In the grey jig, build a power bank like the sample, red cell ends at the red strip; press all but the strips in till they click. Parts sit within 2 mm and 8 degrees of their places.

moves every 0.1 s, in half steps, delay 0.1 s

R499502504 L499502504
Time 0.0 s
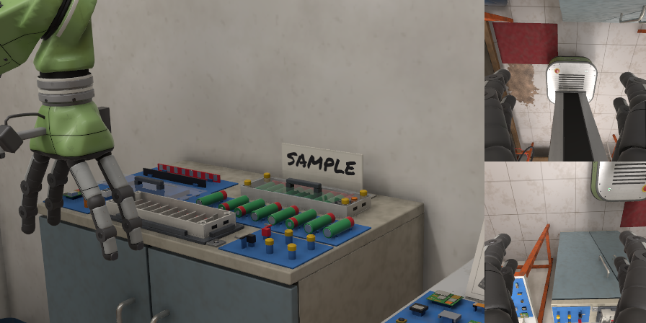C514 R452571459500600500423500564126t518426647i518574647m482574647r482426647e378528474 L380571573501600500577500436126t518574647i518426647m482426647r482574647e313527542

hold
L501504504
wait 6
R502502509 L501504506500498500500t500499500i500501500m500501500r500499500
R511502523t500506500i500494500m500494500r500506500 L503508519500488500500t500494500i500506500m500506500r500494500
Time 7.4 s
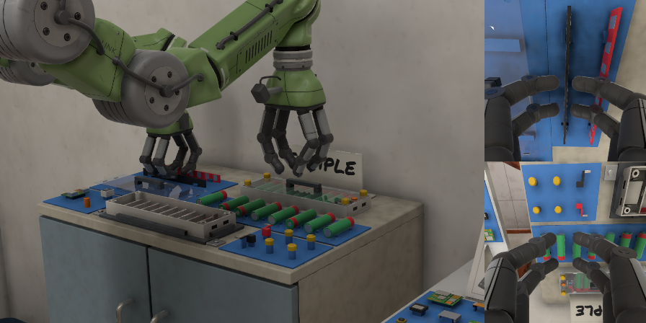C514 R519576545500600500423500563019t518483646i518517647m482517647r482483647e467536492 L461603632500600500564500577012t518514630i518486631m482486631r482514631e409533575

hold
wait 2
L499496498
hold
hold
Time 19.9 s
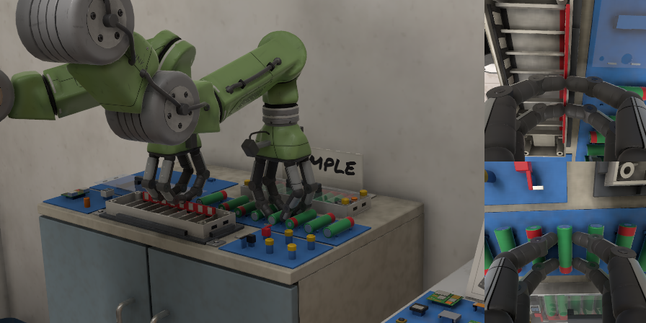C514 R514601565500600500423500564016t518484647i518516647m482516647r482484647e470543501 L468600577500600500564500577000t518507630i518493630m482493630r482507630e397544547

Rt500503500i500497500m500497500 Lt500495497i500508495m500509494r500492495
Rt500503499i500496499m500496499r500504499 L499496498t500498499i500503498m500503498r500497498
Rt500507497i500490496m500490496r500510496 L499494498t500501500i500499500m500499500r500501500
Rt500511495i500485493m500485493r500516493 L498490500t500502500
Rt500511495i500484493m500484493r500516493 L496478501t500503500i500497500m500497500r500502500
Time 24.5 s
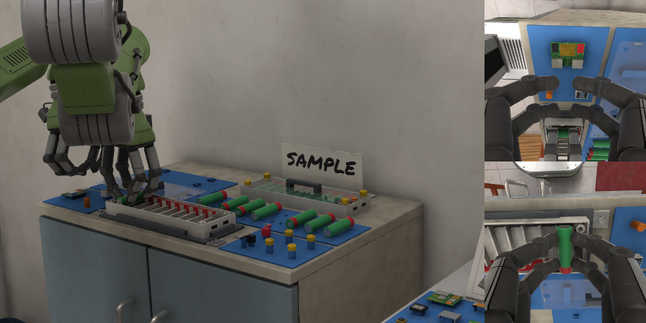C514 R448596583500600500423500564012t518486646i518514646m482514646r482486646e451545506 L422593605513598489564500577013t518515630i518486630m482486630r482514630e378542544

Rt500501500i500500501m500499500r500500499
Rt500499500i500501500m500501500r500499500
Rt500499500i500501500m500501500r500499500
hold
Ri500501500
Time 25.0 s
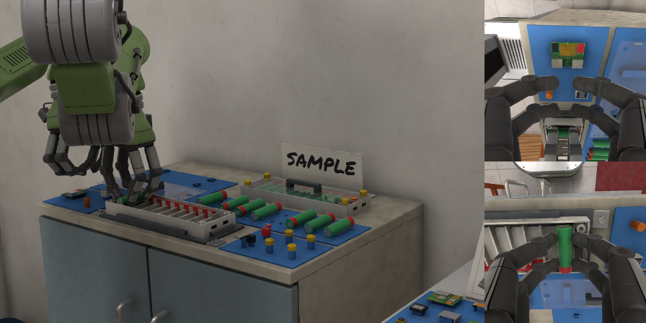C514 R448596583500600500423500564015t518484646i518515646m482515646r482484646e451545506 L422593604513599489564500577013t518515630i518486630m482486630r482514630e378542544

hold
R499494496t500504501i500502501m500497501r500504501
R499484496
R499482498t500504500m500496500r500504500
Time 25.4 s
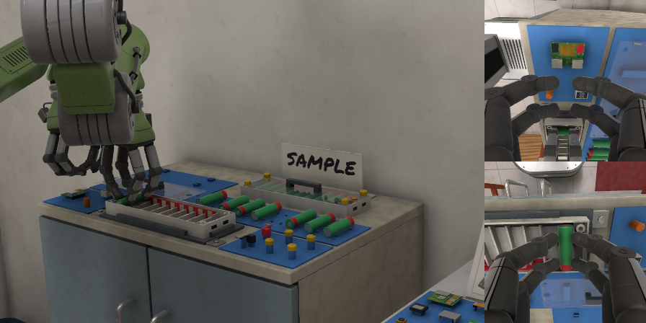C514 R448596583500600500423500564013t518486647i518515646m482514646r482486647e451545506 L422593605513598489564500577013t518515630i518486630m482486630r482514630e378542544

R500488498t500506500m500495500r500506500
R500496498t500506500m500495500r500506500
R500504498t500505500m500495500
R500510498t500504500m500495500r500505500
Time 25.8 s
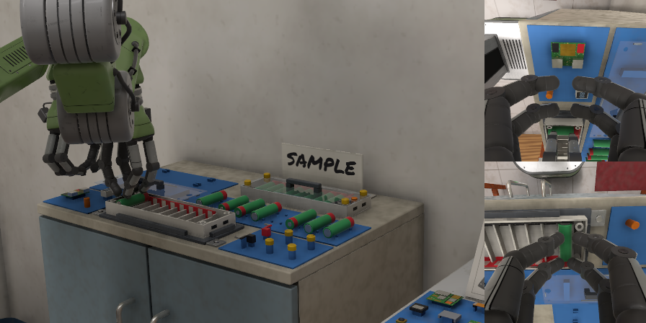C514 R448594583500600500423500564007t518493647i518516647m482509647r482492647e451544507 L422593604513598489564500577013t518515630i518486630m482486630r482514630e378542544

R500512498t500504498i500494498m500495497r500506497
R501514496t500506497i500490497m500491496r500509496
R501516496
R499514496r500509496
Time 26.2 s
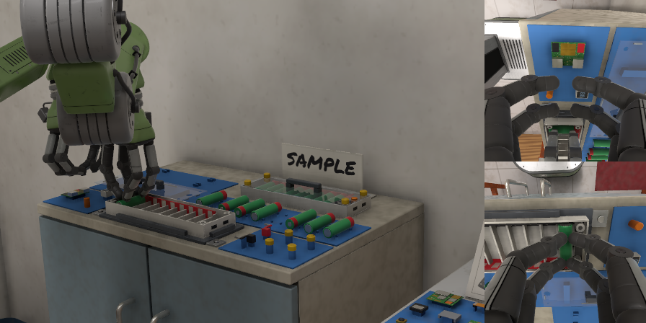C514 R448596583500600500423500563000t518496646i518510645m482508646r482494647e451544506 L422593604513599489564500577013t518515630i518486630m482486630r482514630e378542544

R499510498
hold
hold
R499510496
R499512496
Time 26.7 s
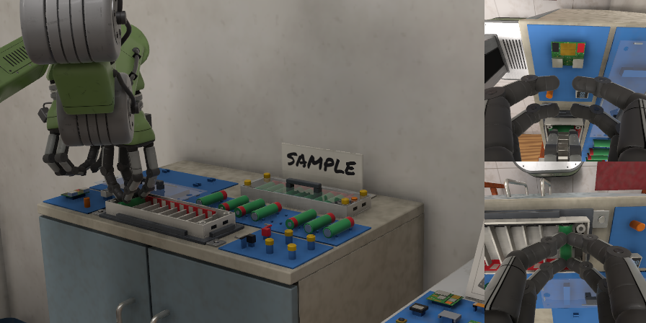C514 R448596583500600501423500563000t518496646i518509645m482508646r482494646e451545506 L422593604513599489564500577013t518515630i518486630m482486630r482514630e378542544

hold
R499514496
hold
hold
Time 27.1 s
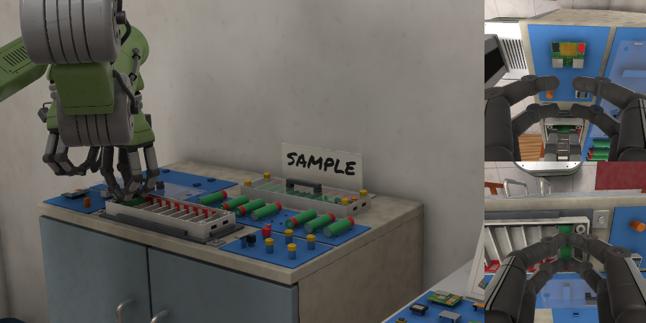C514 R448596583500600501423500564000t518496646i518509645m482508646r482493646e450545506 L422593604513599489564500577013t518515630i518486630m482486630r482514630e378542544

R501494496t500504498m500492497
R507474498t500500499i500500499m500496498r500504498
R537462507t500492501i500505501m500505500r500494500
R572466516500502500500t500486501i500508502m500510501r500488501
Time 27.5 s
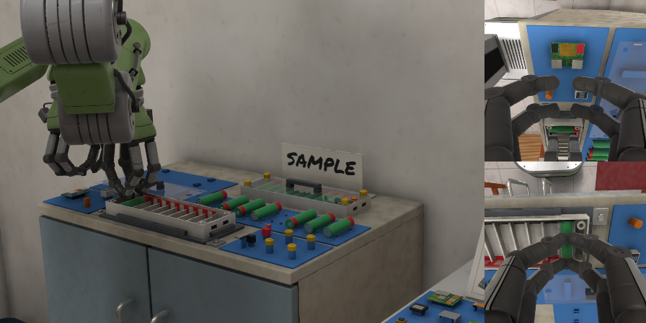C514 R449593583500600500423500563000t518496645i518510645m482507646r482494646e451544507 L422593605513598489564500577013t518515630i518486630m482486630r482514630e378543544

R598480522m500510501
R609492525500502500500
R607502524500504500500
R596510521 L500500498
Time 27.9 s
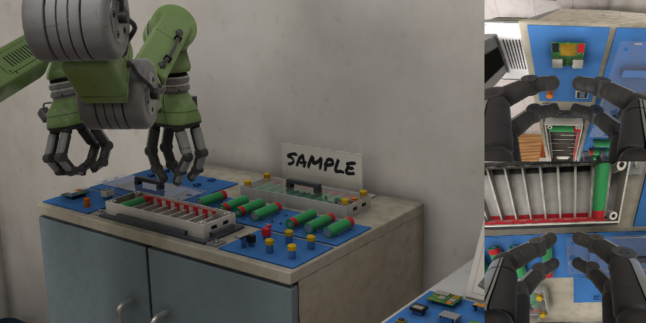C514 R471590589499600500424500565018t518483647i518517647m482517647r482483647e457541513 L422593604513599489564500577013t518515630i518486630m482486630r482514630e378542544

R561522513r500499500
R526530504
R506520499
hold
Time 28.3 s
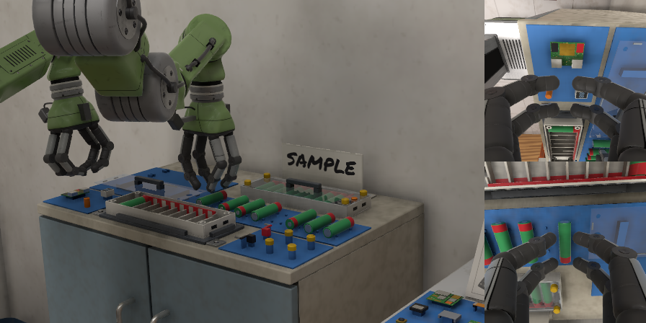C514 R482595591499600500424500565019t518482647i518517647m482518647r482482647e463539517 L422593605513599489564500577013t518515630i518486630m482486630r482514630e378543544

hold
hold
R500508498
R500518498500502500500
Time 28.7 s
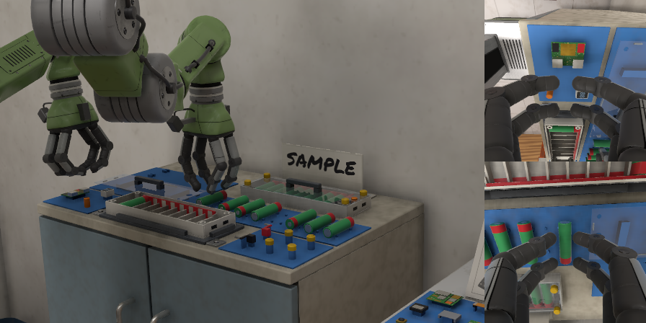C514 R482595591500600500424500565019t518482647i518517647m482518647r482482647e463540517 L422593604513598489564500577013t518515630i518486630m482486630r482514630e378543544

R499520498
R499518498
R499514498
R499508498
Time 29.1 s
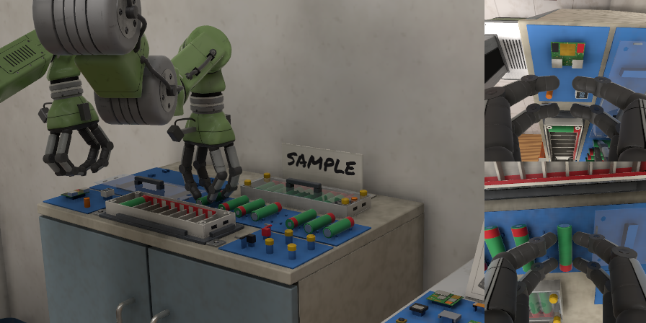C514 R482600592500600500425500566019t518482647i518517647m482518647r482482647e463540517 L422593604513599489564500577013t518515630i518486630m482486630r482514630e378543544

hold
R500500498
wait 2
Rt500503500i500497500m500496500r500504500
Rt500505500i500495500m500494500r500506500
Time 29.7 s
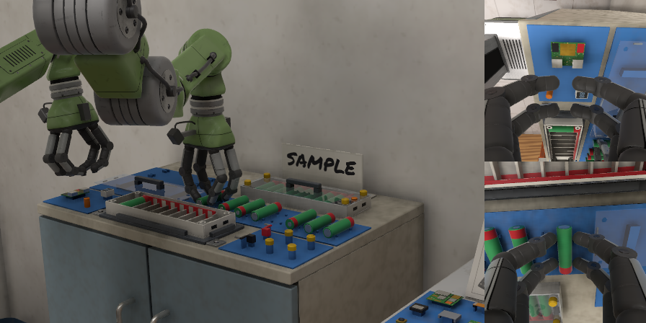C514 R482601592500600500425500566019t518483647i518517647m482517647r482482647e463541517 L422593604513599489564500577013t518515630i518486630m482486630r482514630e378543544

Ri500495500
Rt500502499i500497498m500496498r500504498
Rt500505497i500490495m500490495r500510495
Rt500510496i500485493m500484493r500516493
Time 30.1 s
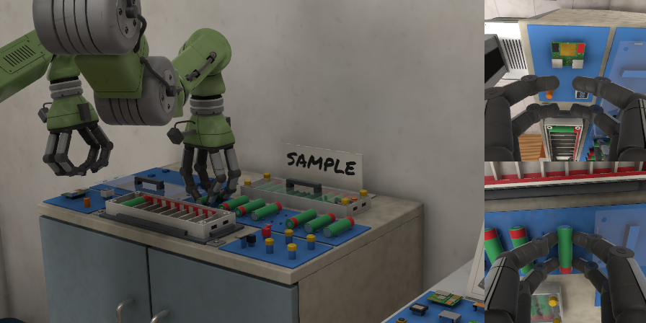C514 R482601592500600500425500566015t518485647i518515647m482515647r482485647e463540517 L422593604513599489564500577013t518515630i518486630m482486630r482514630e378543544

R500496498t500511495i500484493m500483492r500517492
R500480498i500485494r500516493
R495462495m500484493r500516493
R474450488
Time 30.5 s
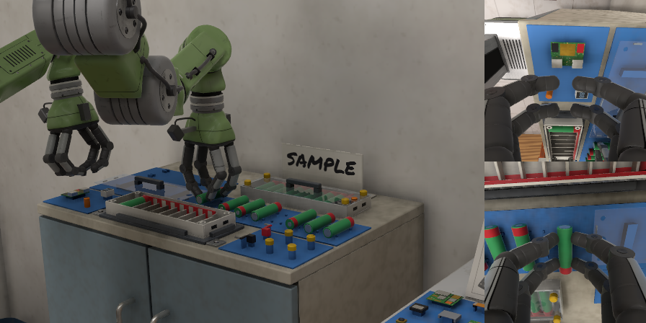C514 R482598592500600500425500566012t518486646i518514646m482514646r482486646e463540517 L422593604513598489564500577013t518515630i518486630m482486630r482514630e378543544

R450448477500498500500
R420466466
R401488459498498500500
R399498459498496500500
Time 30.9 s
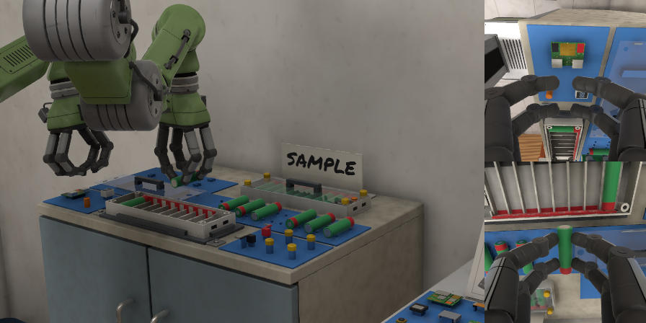C514 R469589586500600501424500565012t518486646i518514646m482514646r482486646e458541512 L422593604513598489564500577013t518515630i518486630m482486630r482514630e378542544

R408502463
R438514475
R468524486
R487518493500498502500
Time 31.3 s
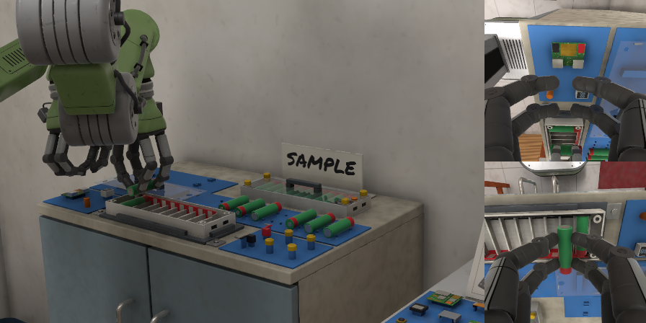C514 R453591580501600500423501564012t518486646i518514646m482514646r482486646e452544504 L422593604513598489564500577013t518515630i518486630m482486630r482514630e378543544

hold
hold
hold
R500504498
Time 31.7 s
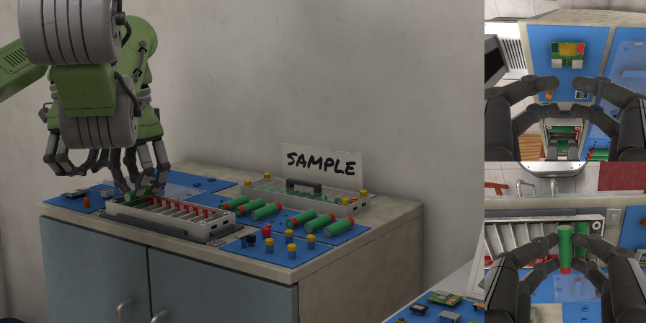C514 R452593579500600500423500563012t518486646i518514646m482514646r482486646e452545503 L422593604513599489564500577013t518515630i518486630m482486630r482514630e378543544

R500508498
R500510498
R500512498
R499510498
